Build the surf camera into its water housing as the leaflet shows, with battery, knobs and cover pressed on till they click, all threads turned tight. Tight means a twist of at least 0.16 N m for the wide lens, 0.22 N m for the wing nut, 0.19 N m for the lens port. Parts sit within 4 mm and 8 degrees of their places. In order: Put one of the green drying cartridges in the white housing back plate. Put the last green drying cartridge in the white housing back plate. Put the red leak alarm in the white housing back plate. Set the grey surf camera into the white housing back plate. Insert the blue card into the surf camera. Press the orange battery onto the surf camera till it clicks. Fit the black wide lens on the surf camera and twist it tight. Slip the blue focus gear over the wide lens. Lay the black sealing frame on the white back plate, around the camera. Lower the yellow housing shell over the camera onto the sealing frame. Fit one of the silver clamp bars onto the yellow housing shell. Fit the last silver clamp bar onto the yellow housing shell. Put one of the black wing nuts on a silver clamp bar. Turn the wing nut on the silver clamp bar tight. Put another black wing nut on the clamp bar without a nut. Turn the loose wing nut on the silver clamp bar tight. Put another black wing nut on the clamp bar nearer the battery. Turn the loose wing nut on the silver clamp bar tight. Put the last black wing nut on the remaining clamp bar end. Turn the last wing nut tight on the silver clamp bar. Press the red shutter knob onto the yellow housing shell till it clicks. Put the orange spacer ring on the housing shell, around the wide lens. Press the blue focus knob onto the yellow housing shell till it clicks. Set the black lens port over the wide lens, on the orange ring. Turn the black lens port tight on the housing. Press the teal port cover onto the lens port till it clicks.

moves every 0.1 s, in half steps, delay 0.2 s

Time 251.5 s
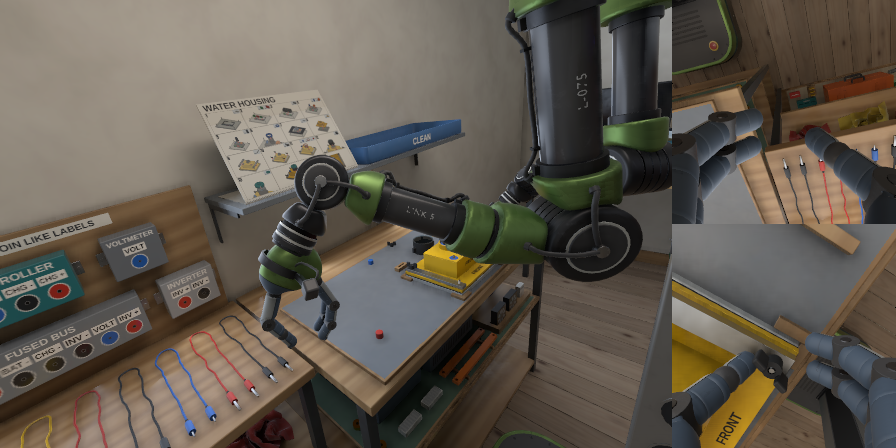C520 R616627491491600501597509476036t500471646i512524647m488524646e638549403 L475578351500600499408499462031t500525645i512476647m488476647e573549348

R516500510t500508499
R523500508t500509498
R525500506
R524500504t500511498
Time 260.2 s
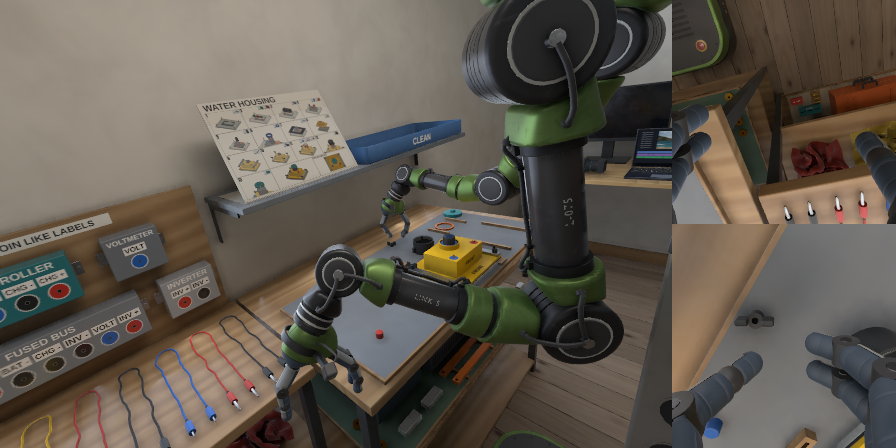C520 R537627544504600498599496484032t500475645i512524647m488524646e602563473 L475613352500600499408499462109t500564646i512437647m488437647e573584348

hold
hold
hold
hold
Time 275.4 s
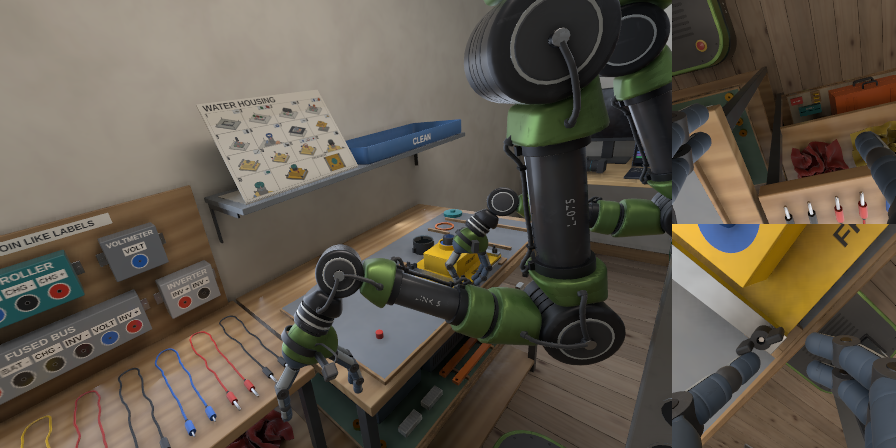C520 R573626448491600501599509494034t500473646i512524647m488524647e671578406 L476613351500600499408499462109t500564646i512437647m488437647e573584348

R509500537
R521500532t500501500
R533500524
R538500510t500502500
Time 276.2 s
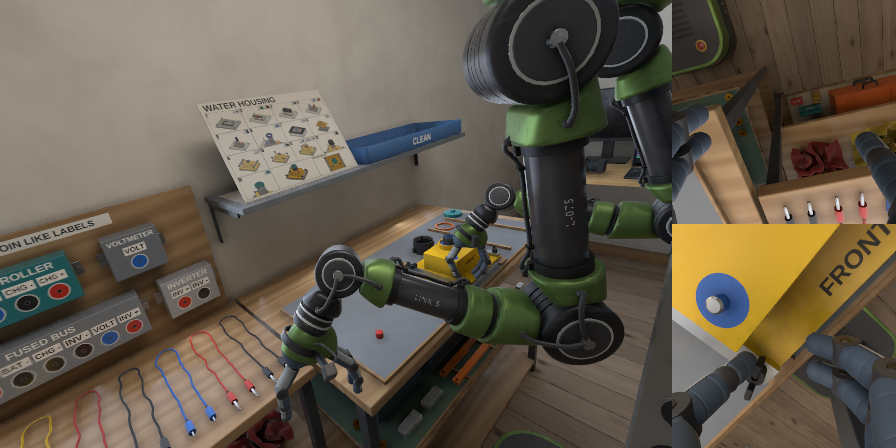C520 R578626454491600501599509494037t500471646i512524647m488524647e668577400 L475613352500600499408499462109t500564646i512437647m488437647e573584348

R508502458
R493502456t500505499
R480500463t500503499
R467500476
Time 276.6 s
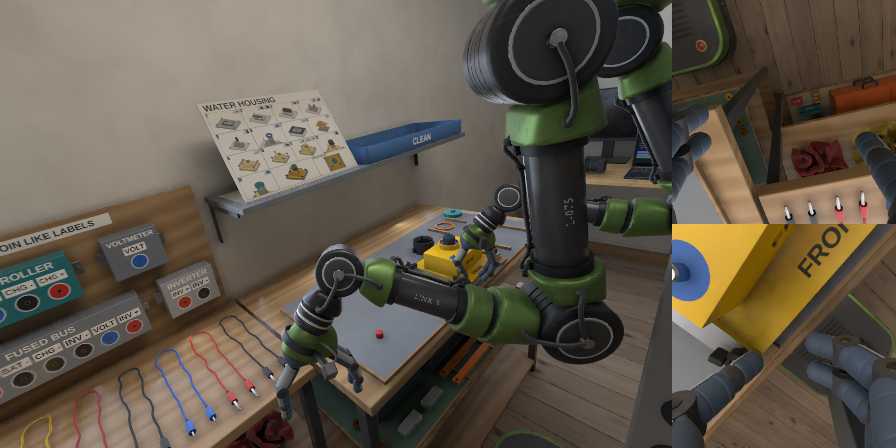C520 R580626449491600501599509493030t500478645i512524647m488524647e674575399 L476613352500600499408499462109t500564646i512437647m488437647e573584348

R460500489t500498500
R460502503t500496501
R465500516t500494501
R473500527t500493502
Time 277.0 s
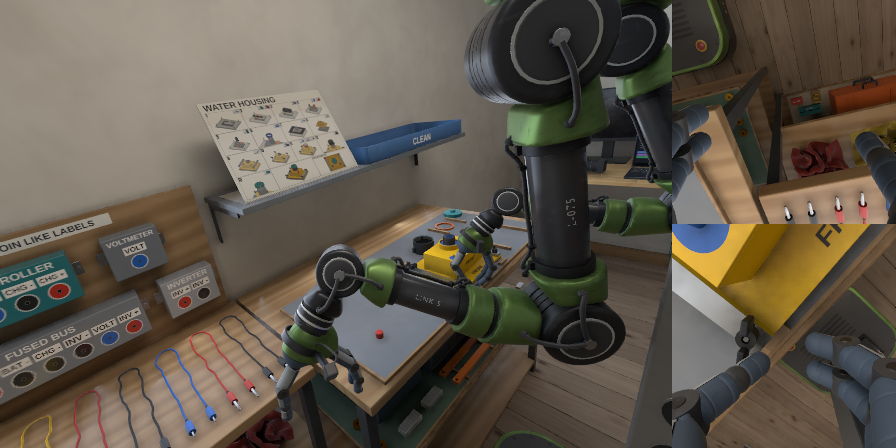C520 R575626447491600501599509494026t500481644i512524647m488524647e674577405 L476613352500600499408499462109t500564646i512437647m488437647e573584348

R483500537t500492502
R497500540t500493502
R511500540t500494501
R524500532
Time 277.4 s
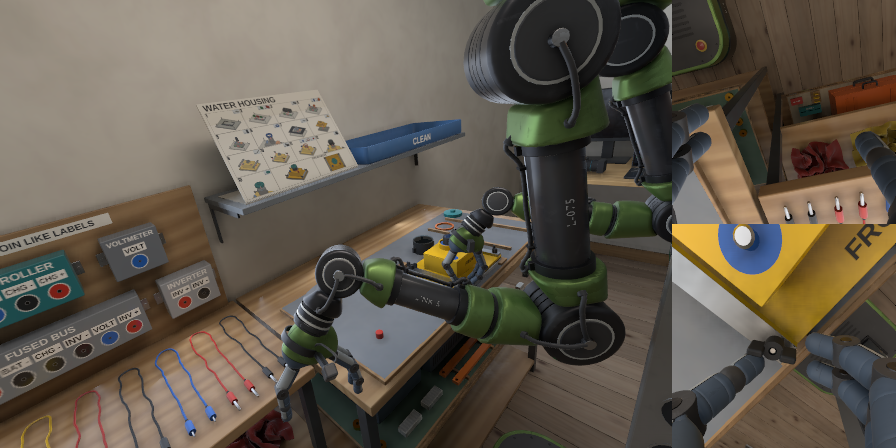C520 R572627451491600501599509494034t500474646i512524647m488524647e668579406 L475613351500600499408499462109t500564646i512437647m488437647e573584348

R534500523t500499500
R540500506t500502500
R541500493t500504499
R534500480t500505499
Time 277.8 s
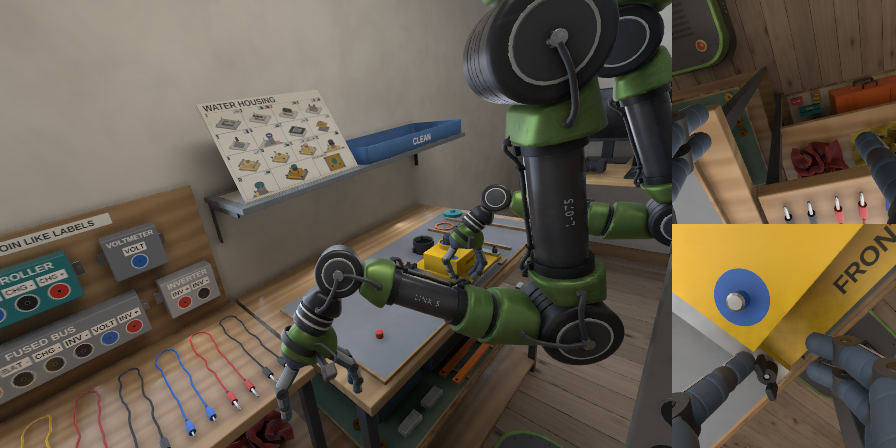C520 R576627455491600501599509494039t500469647i512524647m488524647e667578402 L475613352500600499408499462109t500564646i512437647m488437647e573584348

R527500470t500507499
R514500463t500507499
R503500458t500507499
R489500458t500505499
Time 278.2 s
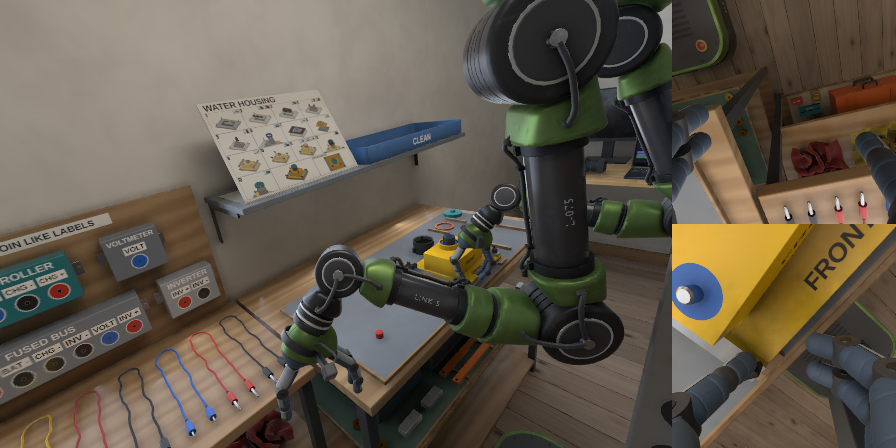C520 R580627452491600501599509493034t500473646i512524647m488524647e671576398 L475613352500600499408499462109t500564646i512437647m488437647e573584348

R476500465
R465500479
R460500492t500498500
R462500507t500496501
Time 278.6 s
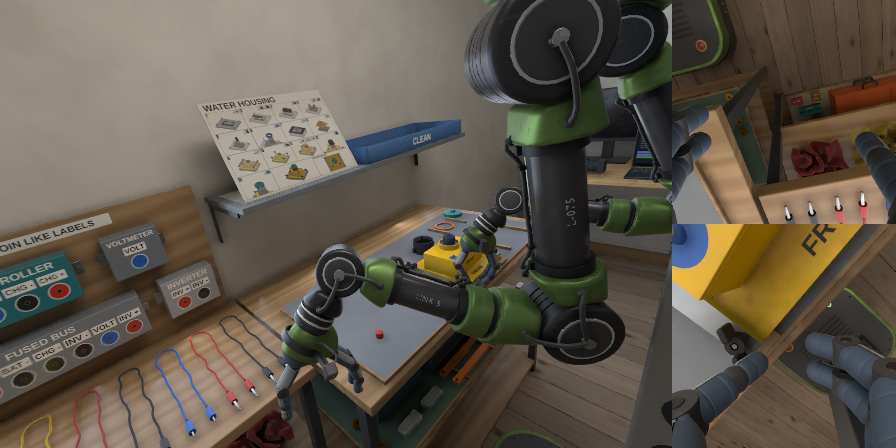C520 R578626447491600501599509494027t500480644i512524647m488524647e675576403 L476613352500600499408499462109t500564646i512437647m488437647e573584348

R466500520t500494501
R475500531t500493502
R486500537t500492502
R501500538t500493502
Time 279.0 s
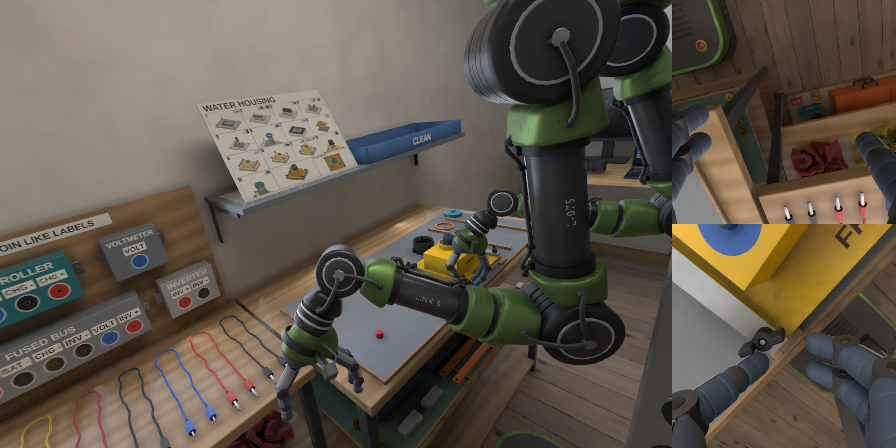C520 R572627448492600501599509494029t500479644i512524647m488524647e670578406 L476613351500600499408499462109t500564646i512437647m488437647e573584348

R514500537500502500500t500495501
R528500525500510500500
R535500513500520500500
R538500496501528501500t500502499
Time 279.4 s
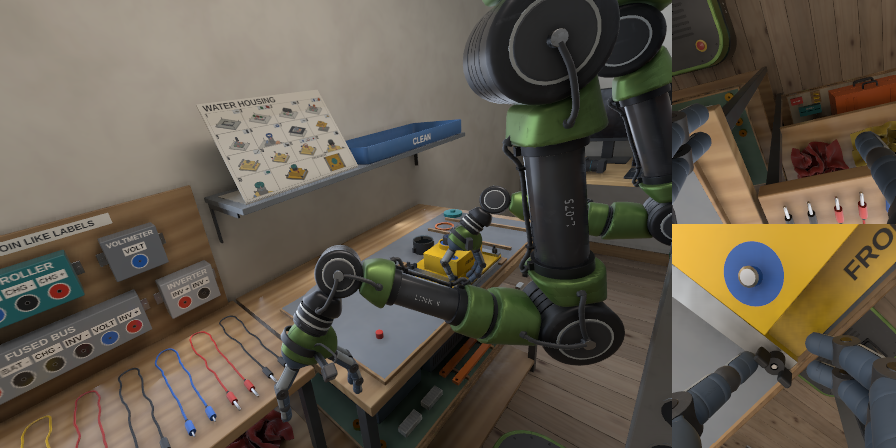C520 R573627454491600501599509493037t500470646i512524647m488524647e667579404 L475613352500600499408499462109t500564646i512437647m488437647e573584348

R534498486501530501500t500504499
R530500479500522500500t500506499
R523500477t500509499
Rt500512498
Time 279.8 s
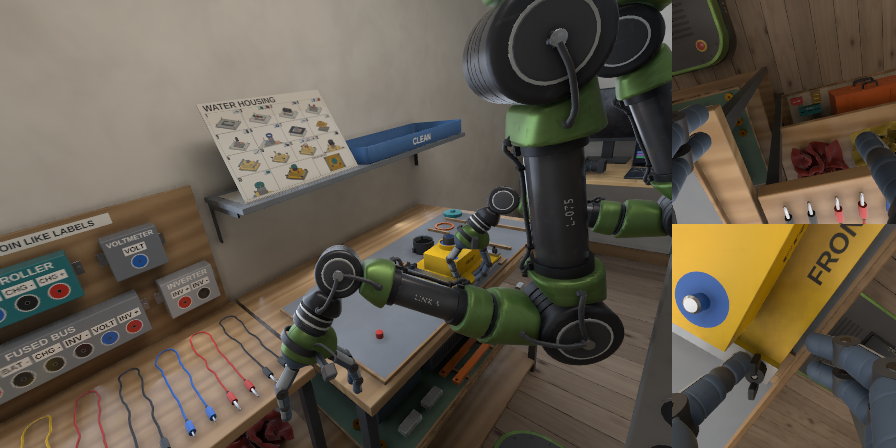C520 R578627453491600502597509479042t500466647i512524647m488524647e673576401 L475613352500600499408499462109t500564646i512437647m488437647e573584348

Rt500514497
Rt500517497
R510500487t500518496
Rt500520495
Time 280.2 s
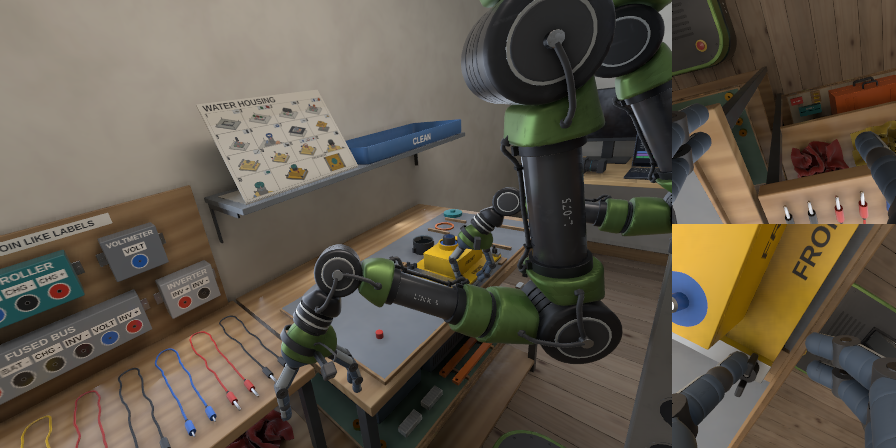C520 R579627452491600503597509476042t500465647i512524647m488524647e675575401 L475613352500600499408499462109t500564646i512437647m488437647e573584348

Rt500521495
Rt500522494
Rt500523494
Rt500524493
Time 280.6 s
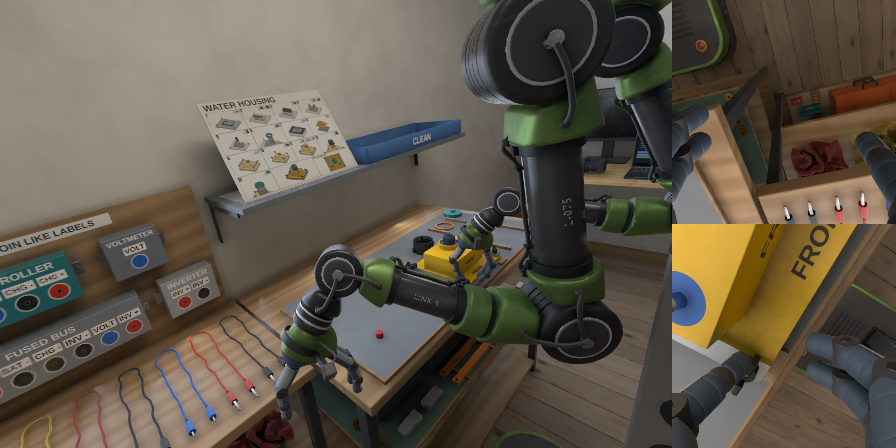C520 R579627452491600503597509476040t500467647i512524647m488524647e675575401 L475613352500600499408499462109t500564646i512437647m488437647e573584348

R510500484t500525493
R511500477t500525492
R513500476499498499500t500526492
hold
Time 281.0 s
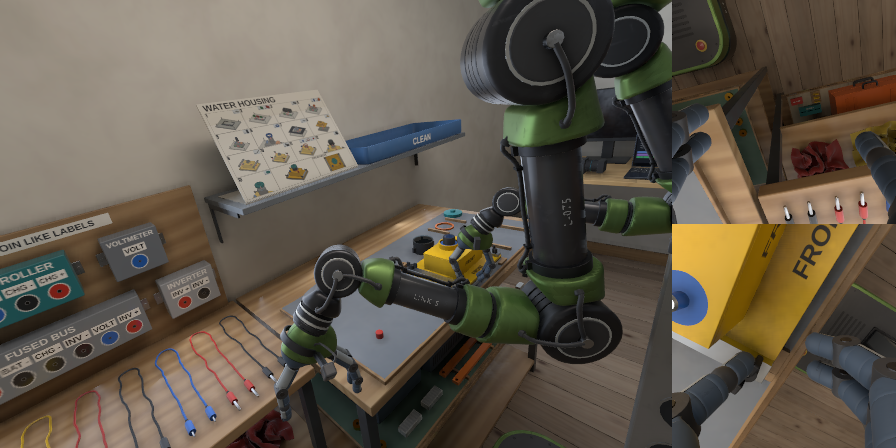C520 R579627452491600503596509476038t500470646i512524647m488524647e675575401 L475613352500600499408499462109t500564646i512437647m488437647e573584348

Rt500526491
R513500479499496499500t500527491
hold
Rt500528490
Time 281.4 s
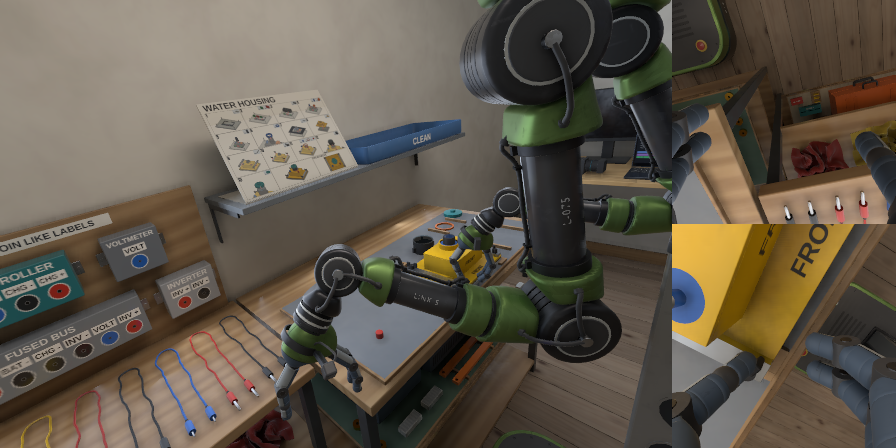C520 R579627452491600504596510475037t500471646i512524647m488524647e676575402 L475613352500600499408499462109t500564646i512437647m488437647e573584348

Rt500528490
Rt500529489
R511502483496494499500t500529489
R511502486494492497500t500530489
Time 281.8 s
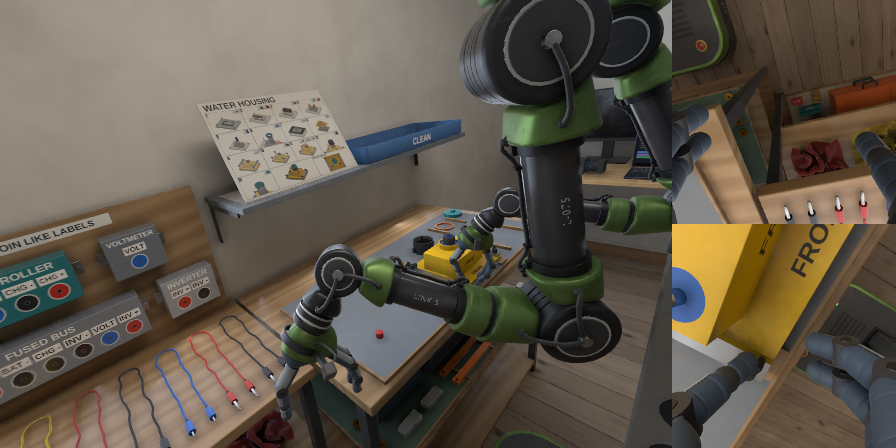C520 R579627452491600504596510475036t500472646i512524647m488524647e676575402 L475613352500600499408499462109t500564646i512437647m488437647e573584348

R510498490t500530488
R510492490
R510482490 L503498497
R504470484496490499500
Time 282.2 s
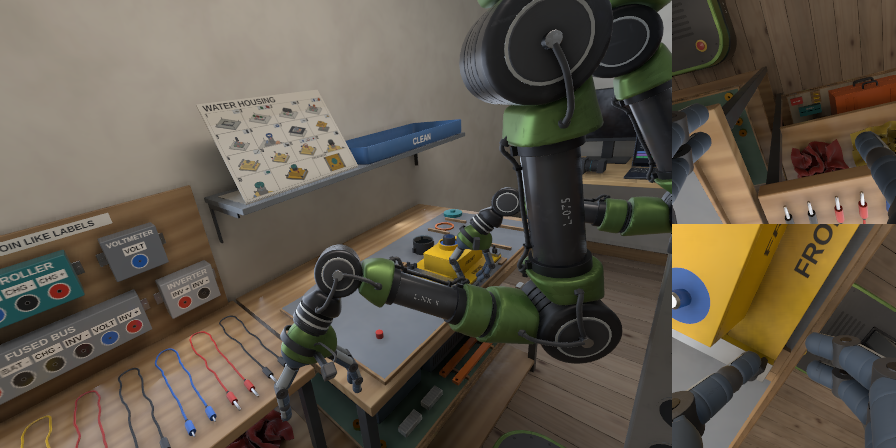C520 R578626452492600503597509476033t500475646i512524647m488524647e674576401 L475613352500600499408499462109t500564646i512437647m488437647e573584348

R479458470497474497500
R445458453496452496500t500519491
R401462438499428496500t500503498
R370476432500410494500t500482508
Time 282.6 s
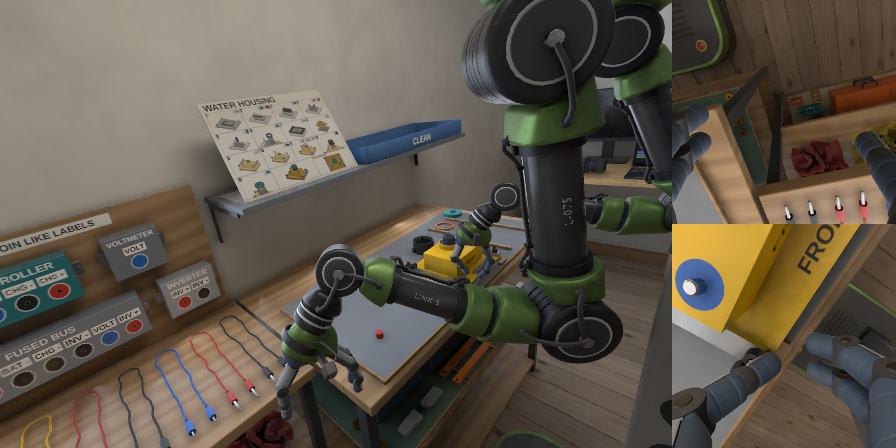C520 R576621449493600501599507486009t500498636i512524647m488524647e672577404 L476613352500600499408499462109t500564646i512437647m488437647e573584348

R351488425500398494500t500477509
R346494423501394493500t500483506
R346502420501392493500t500491503
R347512418503392494500t500496501
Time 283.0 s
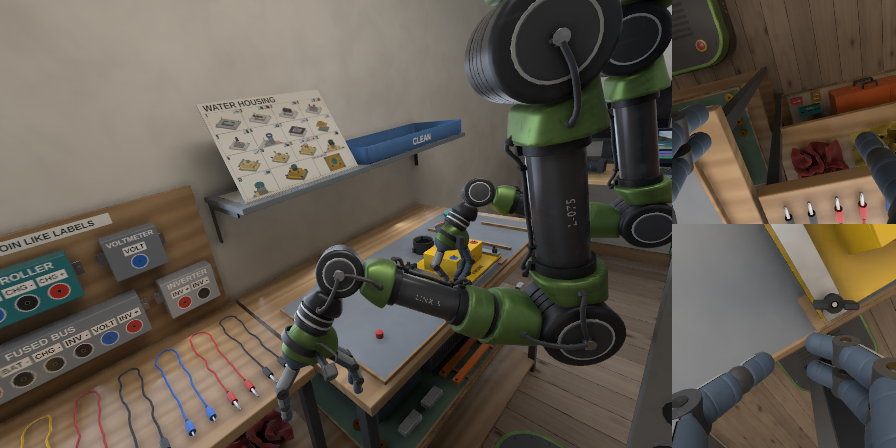C520 R555619438497600499593503537029t500479644i512524647m488524647e652584419 L475613352500600499408499462109t500564646i512437647m488437647e573584348

R349524417503394494500
R351534417503396497500
R354538420503398497500
R363538425504404499500
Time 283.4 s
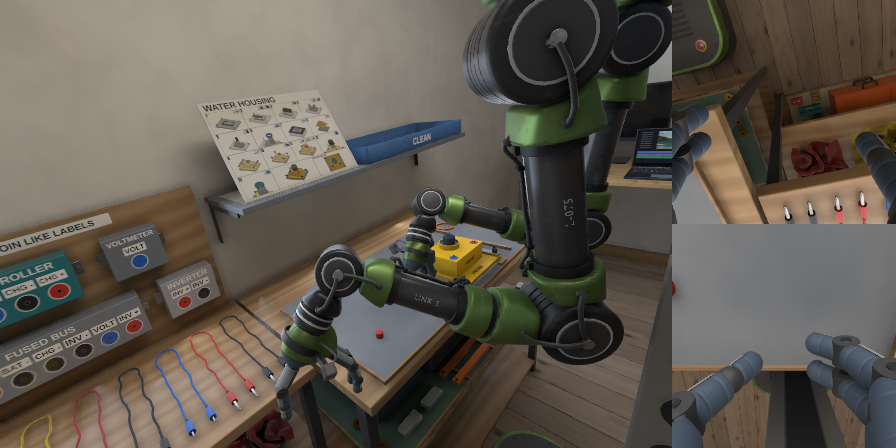C520 R530622425502600501557498582033t500475645i512524647m488524647e623584426 L475613352500600499408499462109t500564646i512437647m488437647e573584348

R384532435503418500500
R412524449501438501500
R450514468501462501500
hold
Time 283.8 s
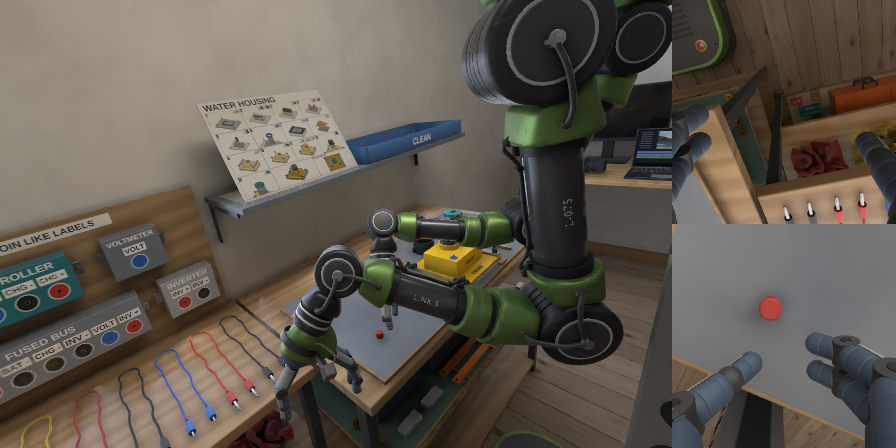C520 R510628414502600504512496599033t500475645i512524647m488524647e598576425 L475613352500600499408499462109t500564646i512437647m488437647e573584348

R496500496
R500498500499498501500
hold
hold
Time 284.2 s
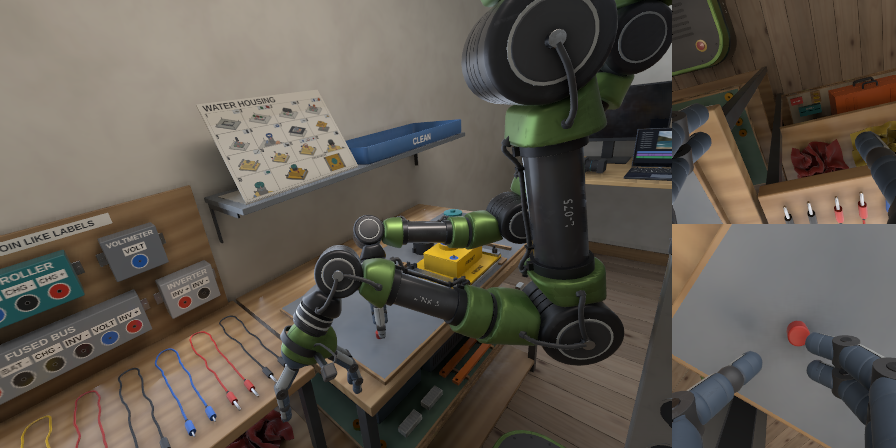C520 R507629412501600505504495600033t500475645i512524647m488524647e594574425 L475613352500600499408499462109t500564646i512437647m488437647e573584348

R501502501t500501500i500499500m500499500
R499514510501502501500t500503499i500498499m500498499
R494528520501504501500t500507498i500495499m500495499
R494538520t500500501i500499500m500499500
